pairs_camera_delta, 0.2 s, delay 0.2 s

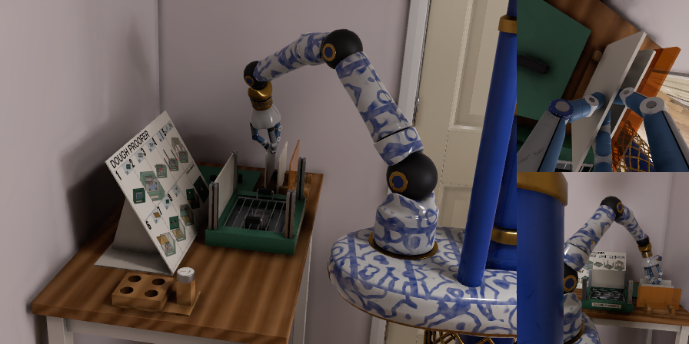R 36 -77 1927, 16 76 63, 97 -1 -23, 9, tips 0 -5 146, 13 9 148, -13 9 147. Base. Camera 767, 4 -93 -36

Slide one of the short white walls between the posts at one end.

position x=-2 y=-43 z=-58 rotation rx=+0.5 ry=-10.9 rz=-4.2 grip=-9 thumb thumb_x=+0 thumb_y=+16 thumb_z=-9 index index_x=-8 index_y=-15 index_z=-7 middle middle_x=+8 middle_y=-15 middle_z=-7 | base forward=+0 left=+0 turn_left=+0.0
